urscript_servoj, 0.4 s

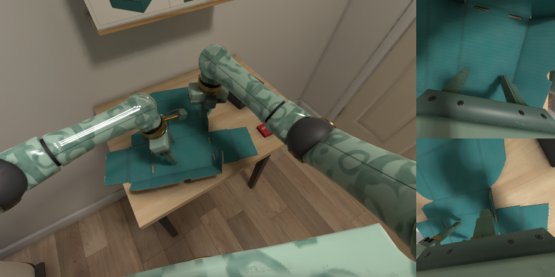R joints 54 6 -42 63 75 -111 68, 570 -79 86, 9 15 -98, 4 -99 -15, 0. L joints 60 19 -78 78 90 -85 -9, 479 40 29, 1 -23 -97, -100 -1 -1, 70. Torso joints 390. Base. Head -10 55. Camera 120 -13 595, 56 -10 -82, -18 -98 0
servoj([0.9496, 0.1033, -0.7255, 1.0990, 1.3082, -1.9407, 1.1860]) # right
rq_move(255) # right
servoj([1.0487, 0.3261, -1.3612, 1.3565, 1.5681, -1.4805, -0.1589]) # left
rq_move(93) # left
set_torso([0.390])
set_base([0.000, 0.000, 0.0000])
set_head([-0.1820, 0.9655])

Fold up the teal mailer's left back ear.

servoj([0.9374, 0.1111, -0.7296, 1.1295, 1.3181, -1.9541, 1.1729]) # right
servoj([1.0501, 0.3336, -1.3592, 1.3603, 1.5682, -1.4808, -0.1269]) # left
set_base([0.000, 0.000, 0.0001])
set_head([-0.1836, 0.9648])
